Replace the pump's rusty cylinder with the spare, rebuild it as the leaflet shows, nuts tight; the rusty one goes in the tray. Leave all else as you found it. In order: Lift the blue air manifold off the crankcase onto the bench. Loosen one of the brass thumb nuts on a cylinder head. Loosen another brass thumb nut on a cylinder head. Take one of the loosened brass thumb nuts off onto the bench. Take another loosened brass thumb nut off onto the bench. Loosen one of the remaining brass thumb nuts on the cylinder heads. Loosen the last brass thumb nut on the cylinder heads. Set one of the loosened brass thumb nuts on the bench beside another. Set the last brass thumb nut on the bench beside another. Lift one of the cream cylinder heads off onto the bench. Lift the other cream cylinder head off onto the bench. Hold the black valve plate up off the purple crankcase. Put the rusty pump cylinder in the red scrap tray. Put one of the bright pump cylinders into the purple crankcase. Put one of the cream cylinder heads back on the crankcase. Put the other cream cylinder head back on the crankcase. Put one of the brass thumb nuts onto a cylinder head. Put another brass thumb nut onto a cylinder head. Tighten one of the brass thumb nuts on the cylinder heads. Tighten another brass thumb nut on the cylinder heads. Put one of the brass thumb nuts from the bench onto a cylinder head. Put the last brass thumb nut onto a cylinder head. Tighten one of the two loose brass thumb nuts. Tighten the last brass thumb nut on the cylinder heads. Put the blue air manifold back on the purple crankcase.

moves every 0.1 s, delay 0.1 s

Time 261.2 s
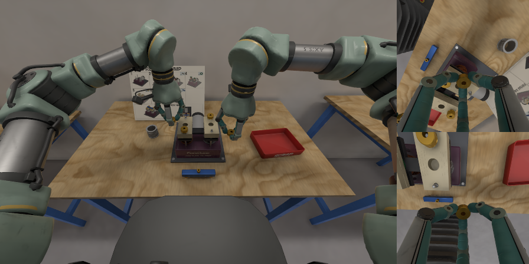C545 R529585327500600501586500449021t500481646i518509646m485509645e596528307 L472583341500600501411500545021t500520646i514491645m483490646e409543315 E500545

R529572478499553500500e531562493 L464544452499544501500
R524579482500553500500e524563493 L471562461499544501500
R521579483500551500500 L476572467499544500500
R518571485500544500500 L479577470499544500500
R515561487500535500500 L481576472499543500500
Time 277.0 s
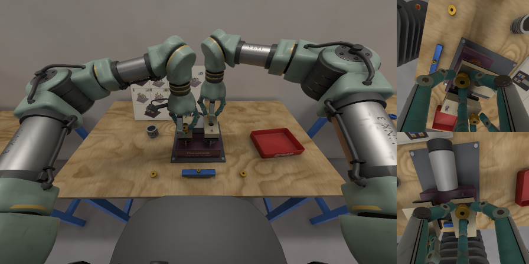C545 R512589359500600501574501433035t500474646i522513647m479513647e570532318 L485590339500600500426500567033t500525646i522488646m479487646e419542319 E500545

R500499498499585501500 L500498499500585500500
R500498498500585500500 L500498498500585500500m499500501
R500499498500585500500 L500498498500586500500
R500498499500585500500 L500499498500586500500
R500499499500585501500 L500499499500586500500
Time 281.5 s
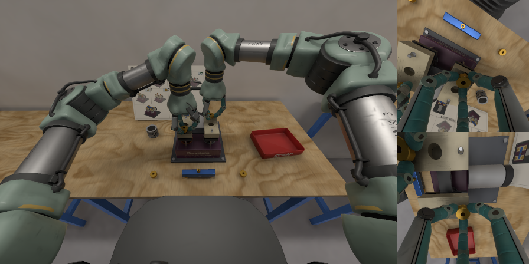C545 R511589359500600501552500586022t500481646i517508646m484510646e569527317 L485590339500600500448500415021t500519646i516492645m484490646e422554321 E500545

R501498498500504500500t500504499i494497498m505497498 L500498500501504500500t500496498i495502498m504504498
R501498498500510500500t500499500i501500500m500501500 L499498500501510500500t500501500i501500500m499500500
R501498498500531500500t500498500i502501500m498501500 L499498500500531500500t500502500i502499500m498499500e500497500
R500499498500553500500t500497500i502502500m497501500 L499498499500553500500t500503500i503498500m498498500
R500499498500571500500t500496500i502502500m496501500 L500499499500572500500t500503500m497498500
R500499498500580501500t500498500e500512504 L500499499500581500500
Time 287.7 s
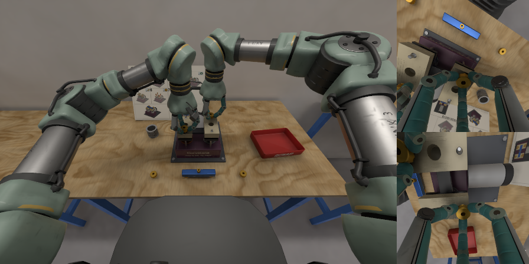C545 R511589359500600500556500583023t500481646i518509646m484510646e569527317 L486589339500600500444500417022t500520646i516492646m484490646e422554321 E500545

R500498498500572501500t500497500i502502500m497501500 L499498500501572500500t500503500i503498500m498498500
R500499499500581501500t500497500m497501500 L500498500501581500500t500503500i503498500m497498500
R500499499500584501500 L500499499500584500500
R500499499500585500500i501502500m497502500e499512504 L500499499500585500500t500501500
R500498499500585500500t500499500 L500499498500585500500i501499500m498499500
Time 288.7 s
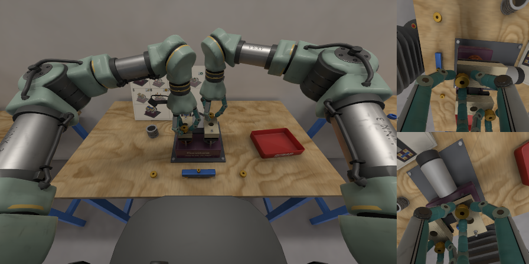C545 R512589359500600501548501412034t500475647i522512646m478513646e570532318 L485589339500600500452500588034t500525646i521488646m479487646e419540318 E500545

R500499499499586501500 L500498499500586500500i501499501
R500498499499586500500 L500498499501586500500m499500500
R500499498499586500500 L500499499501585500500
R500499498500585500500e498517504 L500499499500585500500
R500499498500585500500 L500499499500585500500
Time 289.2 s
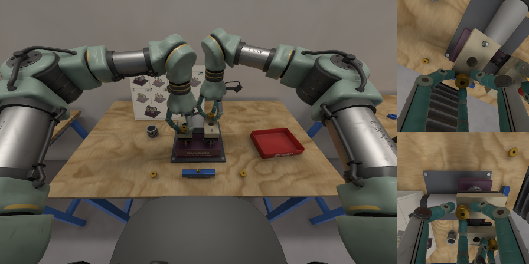C545 R512589359500600500442500419035t500475647i522512646m478513646e570536319 L485589339500600500559500581035t500525646i523487647m478487646e419534317 E500545

R500499499500581500500 L500498499500581500500
R500499499500561501500 L500499499500561500500
hold
R500499499500516500500 L500499498
hold
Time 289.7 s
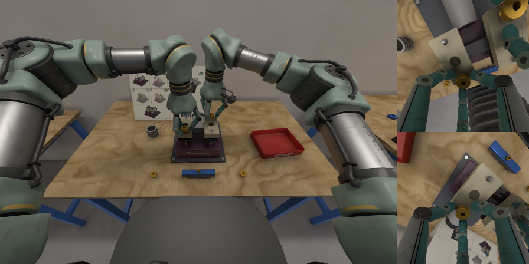C545 R511589359500600501401500489035t500475647i522512646m478513646e570541320 L485589339500600500599500510036t500525646i523487647m478487646e419529315 E500545

hold
hold
R500498498t500504500i497498500m503498500 Lt500496500i496502500m503502500
R500498498500499500500t500505500i496498500m504498500 L500499499500499500500i495503500m504503500
Rt500505500m504498500 Lt500496500i495503500
R500499499500498500500t500505500i496498500m504498500 L500499499500498500500t500496500i495503500m504503500
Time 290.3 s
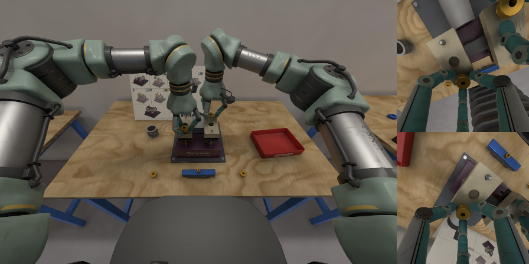C545 R511589359500600500400500492030t500478647i520511646m480512646e570541320 L485589339500600500600500508030t500522646i520488647m480488647e419529315 E500545

R500499499500497500500i496498500m499500500 L500498499500497500500t500496500m504502500
R500499499500491500500t500503498i497498498m504498498 L500498499500492500500t500498499i496502498m504502498
R500499499500472500500t500507496i492495496m510494495 L500499499500472500500t500493496i490506494m510506494e500509503
R500499499501450500500t500511494i488493493m515491492 L500499499500450500500t500488494i484509490m516510491
R500498499501432500500 L500498499500431500500t500490496i486507493m513509493
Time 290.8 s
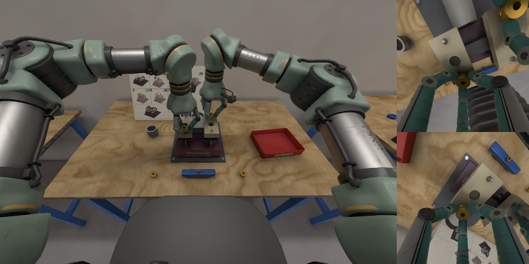C545 R511589359500600500401500483024t500481646i517510646m482510646e570541320 L485589339500600500599500517023t500520646i516491647m482489646e419530316 E500545

R500498498501422500500i488493494m514493494 L500498498501422500500t500490496i486506493m514510493
R500498498500418500500t500511495i487492493m515493493 L501498498501418500500
R500498498500417499500t500513494i486491492m517492492 L501498499501417500500t500489495i484507491m515512491
R500498498500417499500t500514493i484490491m519491490 L501498499500417500500t500488494i481508490m516514490
R500498498501417499500t500515493i483489490 L501498499500417500500t500487494i480509489m517515489e503519505
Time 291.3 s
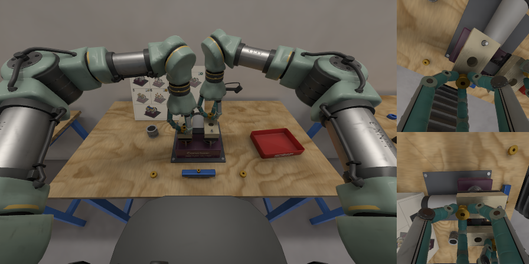C545 R512589359500600500458500409022t500481646i516509645m483509646e570536319 L485590339500600500542500591022t500518646i516492646m484488646e419535317 E500545

R500498498500417500500i483490490 L501498499500417500500
R500498498500417500500 L501498499500417500500
R500498498500417499500 L501498500500417500500
R500498497500417499500 L501498500501417500500
R500497497500417499500e497495499 L501497500501417500500
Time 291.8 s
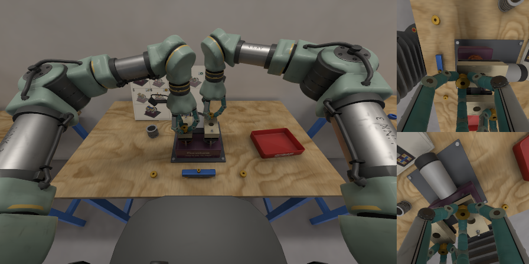C545 R511589359500600500561501421022t500481646i516509645m484509646e570531318 L485589339500600500440500580021t500518645i516492646m484489646e419541318 E500545

R501497497500417500500 L501497500501417500500
R501496497500416500500 L501496501500416500500i480507489m516516489
R501495497500416500500 L501495501500416500500
R501495498500417499500 L501494501500416500500e508521504
R501495499501421499500 L500493501501421500500e507518503
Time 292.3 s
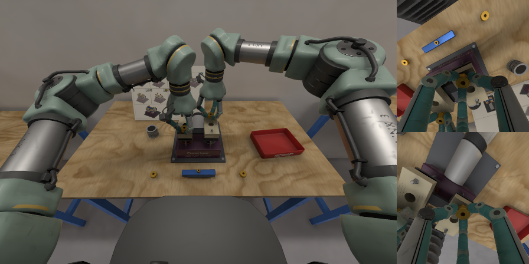C545 R511589359500600501598500517022t500481646i517509645m484510646e569529317 L485589339500600499401500483021t500519646i516492646m484489646e420548320 E500545

R500496499500441500500 L500493501501441500500
R500497499500465500500
L500498500500484500500
Rt500513494i484491491m514491492 Lt500485493i482506491
Rt500510496i487493494m511493495
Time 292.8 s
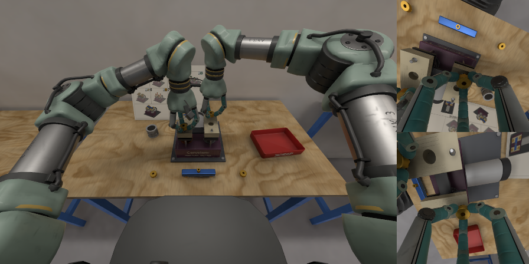C545 R511587359500600500562500578022t500481646i517509645m484510646e568526317 L485587339500600500438500422021t500519646i515492645m483491646e422552321 E500545

hold
Rt500511495m511493494
hold
R500497498 L499497499501501500500
R502490495500503500500 L498489497501504500500
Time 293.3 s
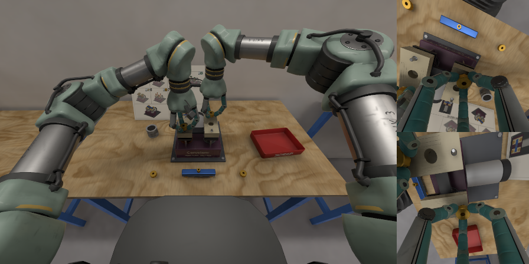C545 R511587359500600500561500579022t500481646i517509646m483510646e568526317 L485587339500600500439500421021t500519646i514492645m482491646e422552321 E500545

R504483489500508500500 L495482493501510500500t500485492i483507491
R510482475500521500500 L487482482500524500500
R516487460500534500500 L480488470500538500500t500490495i491504496m513509493
R523493446500548500500i487492493m513492493e543504490 L474497463500550500500t500490495i490505495m515510492
R526497437500556500500t500513494i484490491m516490491 L472504461500557500500t500487494i488507494m518511490
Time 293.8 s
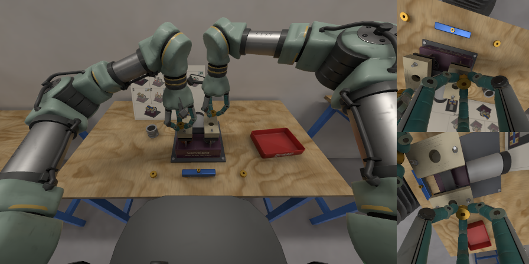C546 R514583353500600500573500568022t500481646i517509646m483510646e573523314 L482583335500600500426500433021t500519646i513491645m481491646e418548319 E500545

R528501433500563501500t500515493i482489490m518489490 L474515464500562501500t500485493i485508492m520513488
R529505432500566501500 L477526468500565501500i485508492
R527518438499570501500 L482538474500567501500
R522534448499571501500 L486549479499569501500
R517553461499573500500 L489556483499571500500
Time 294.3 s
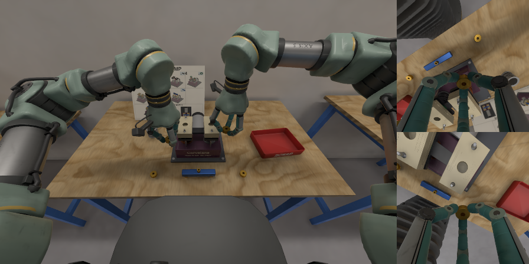C545 R524584330499600501600501495022t500481646i516509646m483509646e591527310 L473590323500600501400500507021t500519646i514491645m481491646e406549315 E500545

R512568472499574500500 L490560485499572500500
R508577478499575501500 L490561486500571500500
R507579481499574501500 L490561486500571500500
R506574483499566501500 L491557486500565500500
R505564486500556500500 L492552487500556500500i486509493m521512488
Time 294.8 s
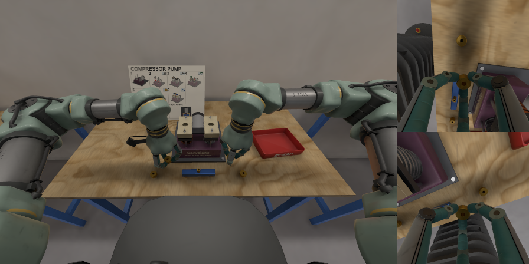C545 R529609318500600501553501415022t500481646i516509646m483509646e599548311 L469613317500600500446500584021t500519646i514491645m481491646e399558312 E500545

R503552490500540500500 L494544490500541500500
R502542493500525500500 L496536494500526500500
R501529496500513500500 L498526497
L499515498500506500500i484508491m519514488
hold
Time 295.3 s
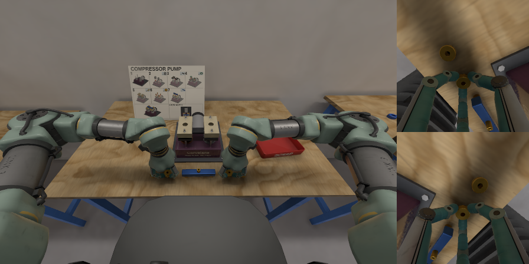C545 R530630315500600500503500400022t500481646i516509646m483509646e600567310 L467630314500600500498500600021t500519646i515492646m483490646e397565310 E500545

R500501499
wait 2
Rt500511495i487492493m513493493 Lt500489495i489505494m513510492
R500499499t500503499i496498499m504498499 L500498499t500497499i497502499m504503498
Rt500499500i501500500m499500500 Lt500501500i501500500m499500500
R500497499t500498500i502501500m498501500 L500496499t500502500i502499500m498499500
R500488499t500497500i503501500m497501500 L500486499t500503500i503498500m498499500
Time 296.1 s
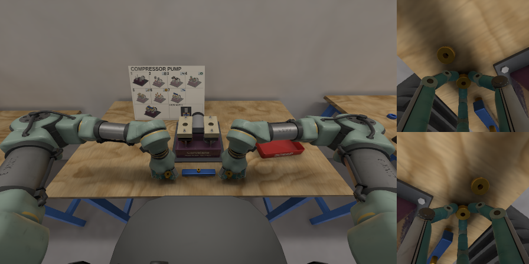C545 R530632315500600500501500400025t500480646i518510646m482510646e600568310 L467632314500600500500500600024t500521646i516492646m481489646e397566310 E500545

R500476499t500496500i503502500m496502500 L500474499t500504500i504497500m497498500
R500463500t500487500i511507500m489506500 L501461501t500513500i513492500m489494500
R501455501t500480500i518511500m483510500 L502452502t500521500i519489500m483490500
R502449505t500476500i522513500m479513500 L504445506t500524500i522487500m479488500
R503444509t500483500 L505439510i516490500
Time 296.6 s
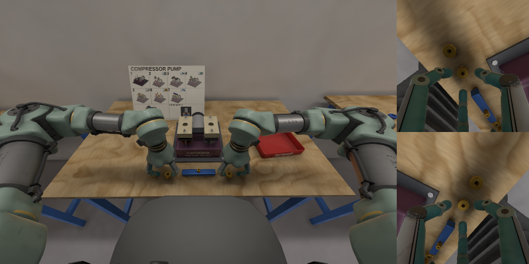C545 R530621315500600500501500400057t500463647i531518646m469518646e600562310 L467621315500600500500500600057t500538646i531483647m468482647e397560310 E500545

R505436513i509505500 L507431514t500508500
R506429517m496502500 L508425517
R507426520 L511424522
R508427523 L514430528
R510435532 L520447541
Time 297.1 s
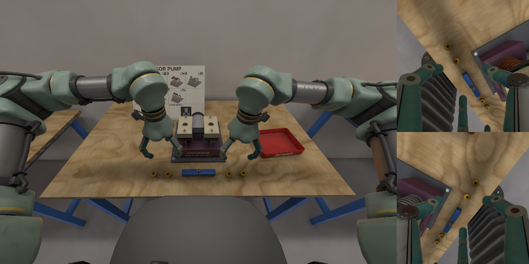C545 R532597321500600500501500400084t500450647i543525646m457525646e601546309 L470594321500600500500500600084t500550646i543475647m457475646e400543311 E500545

R512446540 L526465554
R514460547 L530482564
R514473547 L532492569
R512491536 L529498563
R508505523501500500500 L524504553
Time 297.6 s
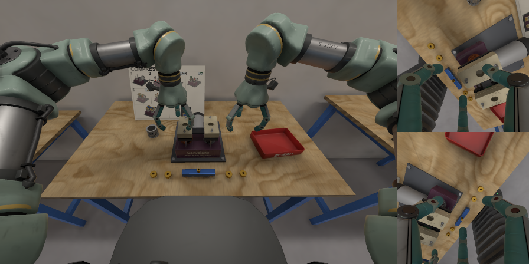C545 R537579337500600500501500400084t500450647i543525646m457525646e600532306 L480583343500600499500501600084t500550646i543475647m457475646e414532315 E500545

R504510511 L516512535
L509519519
L503517508
L500511502
hold
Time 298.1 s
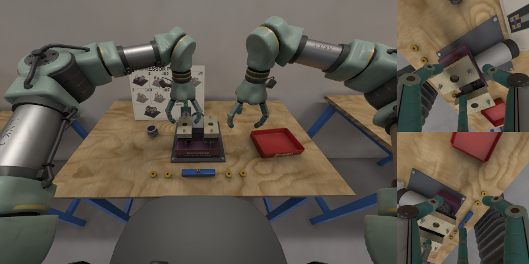C545 R538582341500600500501500400084t500450647i543525646m457525646e599533307 L485588354500600499500501600084t500550646i543475647m457475646e425534318 E500545

R499499499
hold
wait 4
R498499499 L498499498
hold
hold
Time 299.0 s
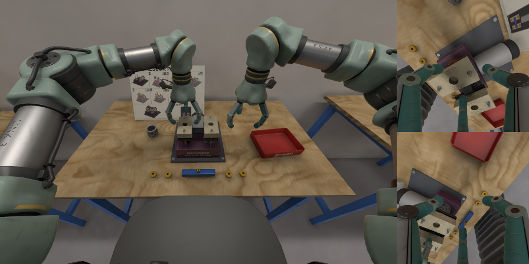C545 R538582342500600500501500400084t500450647i543525646m457525646e599533307 L485589355500600500500500600084t500550646i543475647m457475646e425535319 E500545

hold
hold
R500498499 L499508498t500496500i496502500m504502500
R500497499 L499516497501499499500t500488500i490506500m511506500
L499520497t500488500i490506500
L499516498t500488500i490506500m510506500
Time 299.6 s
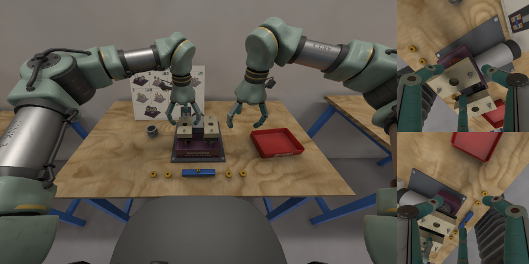C545 R538582342500600500501500400084t500450647i543525646m457525646e599533307 L485591354500600500500500600076t500546646i540477647m460477647e424536319 E500545

L499509498500500500500t500497499i495503499m505503499
Lt500494498i489506497m511506497
Lt500488496i481510494m519509494
Lt500486496i480510493m521510493
Li481509494m521509494
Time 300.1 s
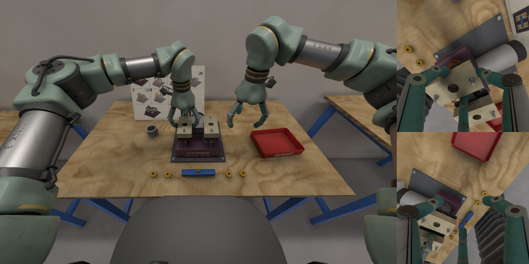C545 R538582342500600500501500400084t500450647i543525646m457525646e599532307 L485595354500600500499500600058t500536645i533483646m466483646e423539319 E500545

R499498499
hold
R498498499 Li481508494
R494499501 L499498499
R489500503 L499495499
R484501506 L499485499
R480500508 L499473498
R474499510 L497462498
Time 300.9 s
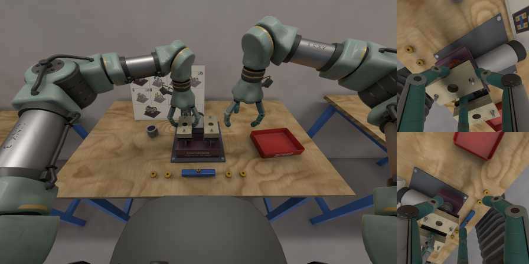C545 R535582343500600500501500400084t500450647i543525646m457525646e597532308 L484594354500600500499500600057t500535645i533483646m466482646e423538319 E500545

R470498511 L491457496e498478494
R466498513 L477466494
R465499514e464502516 L461479492t500490497i481507494m522509493
R465499514e464504515 L445494490
R466499513 L437508489
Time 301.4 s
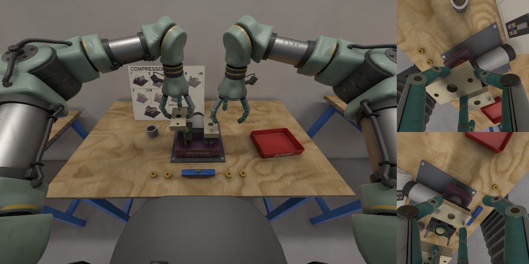C545 R524582348500600500501500400084t500450647i543525646m457525646e586532313 L478582353500600501499499600056t500533645i532483646m466483646e419531316 E500545

R470500512 L440526489i480507494m523507493
R474502510 L450545490
R480505508 L461563492
R484508507 L469573493i479506493m523508492
R489510505 L473578494t500492498
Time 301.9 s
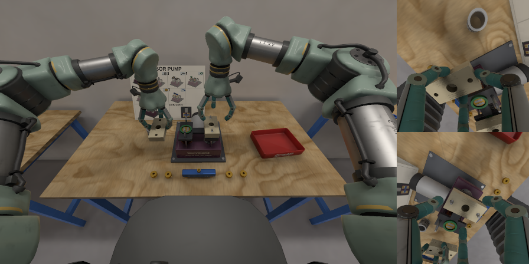C545 R514583353500600500501500400084t500450647i543525646m457525646e575533317 L458596350500600501499499600056t500533645i533483646m466482646e401538310 E500545

R493511503 L476577494
R497513500 L480569495
R499513499 L484558495i478505493
L490545496m523507492
R501505499 L494535497
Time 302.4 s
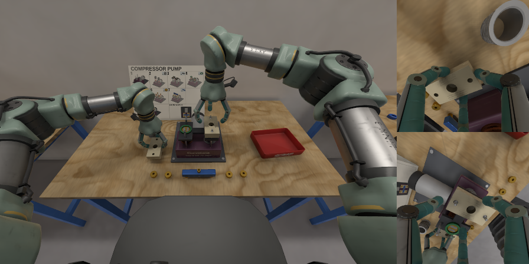C545 R511588354500600500501500400084t500450647i543525646m457525646e572536319 L449624348500600500499500600056t500533645i532482646m466482646e393556307 E500545

L498522498
hold
hold
hold
R501499499 Lt500493498m523506493
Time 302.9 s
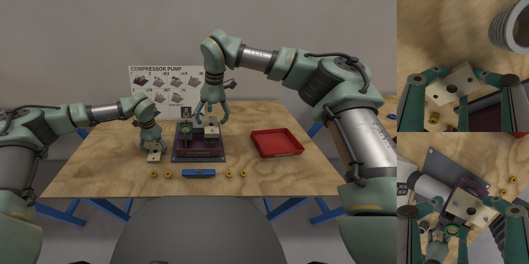C545 R511589354500600501501501400084t500450647i543525646m457525646e572537319 L448631348500600500499500600056t500533645i532482646m466482646e392561307 E500545

hold
hold
Li478505494
R502499499
hold
R502499499
Li478504494
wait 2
R501509499t500509500i493496500m507496500 Lt500497499i489503497m512503497
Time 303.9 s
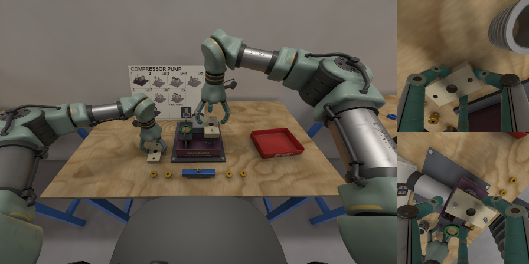C545 R511589354500600500501500400084t500450647i543525646m457525646e572537319 L448631348500600500499500600056t500533645i532482646m466482646e392561307 E500545

R502517500t500512500i489494500m510494500 Lt500501500i500501500m501500500
R502521500t500512500m510494500 Lt500502500i501499500m499499500
R502516500t500501500i497499500m503498500 Lt500503500i502498500m498499500
R501509499t500504499i495497499m506497499 Lt500504500i502498500m497498500
Rt500509498i488493497m513493497 L501497499t500509500i506495500m494495500
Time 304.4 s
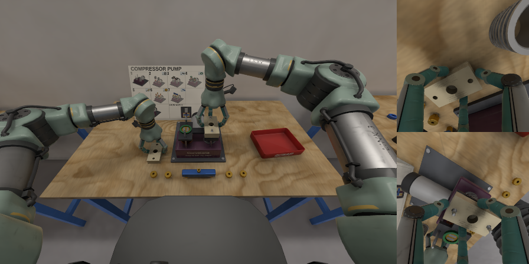C545 R512595355500600500501500400064t500461647i535520646m464520647e573540319 L448631348500600500499500600061t500536645i535481646m464481646e392562307 E500545

Rt500516495i480489493m521489493 L501491499t500517501i513492500m487491500
Rt500514496i480489493m521489493 L501483499t500524502i519488501m481488501
L502473499t500527501i523486501m478487500
Ri481491494 L503464498t500519500i516490500m486491500
L506457498
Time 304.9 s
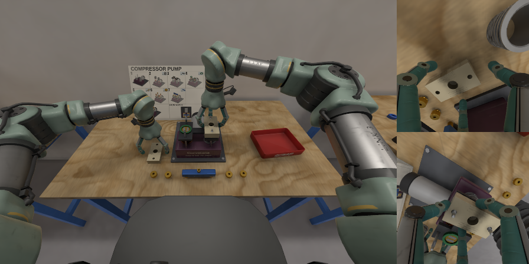C545 R512595355500600500501500400057t500465646i532517646m466518646e573541320 L448627348500600500499500600116t500566647i557467647m442467647e392560307 E500545

Ri481492494m521491493 L509452497t500504500
R501498498 L514448497
R501495498 L519443497
R501484498 L523438497m499500500
R501472498 L526434496
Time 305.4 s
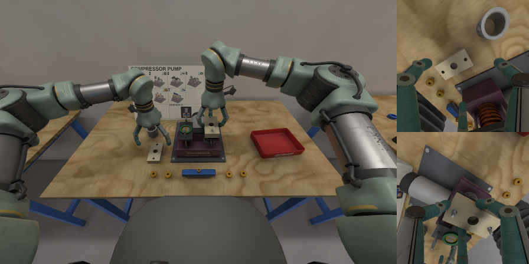C545 R512595354500600500501500400057t500466646i532517646m466518646e573541320 L453608347500600500499500600127t500572647i562464646m438464647e393549307 E500545

R504462498 L530435495
R509459497 L535440494
R523467495i480493494 L545454493
R539479493 L555468492
R555494490t500510497m522492494 L564482491
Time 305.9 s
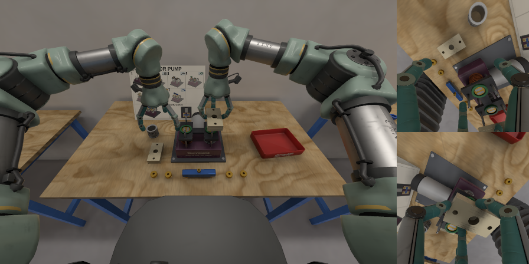C545 R515583354500600501501501400056t500467645i532517646m466517646e575533318 L465586346500600500499500600128t500572647i562464646m438464647e403535310 E500545

R564507489 L569490491
R560526489499500500500 L567495491
R550544490 L561499491
R538562492i479494493m523492493 L550504492
R529573493e529552493 L538511494
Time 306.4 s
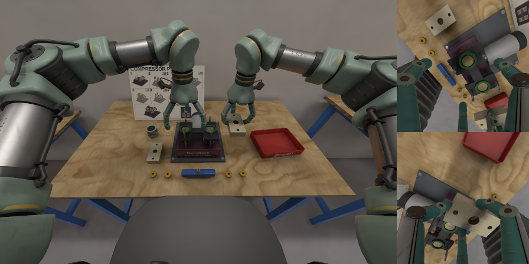C545 R536591351499600500501500400056t500467645i532517646m466518646e592536311 L489583343500600500499500600128t500572647i562464646m438464647e422531317 E500545

R524578494 L524520496
R522577495 L514527498
R518569495 L506533498
R515559496 L502535498
R509546496i478494493m523493492 L500534498
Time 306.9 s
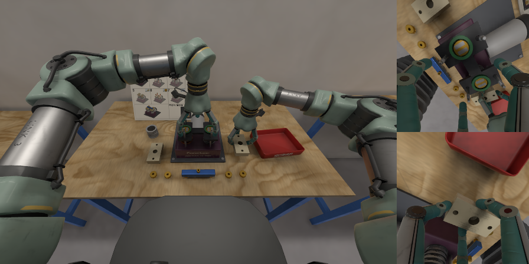C545 R545620349500600500501500400056t500467645i532518646m466518646e602555308 L498593342500600500499500600128t500572647i562464646m438464647e431536320 E500545

R505535497 L499530499
R502522498 L499521499
hold
hold
hold
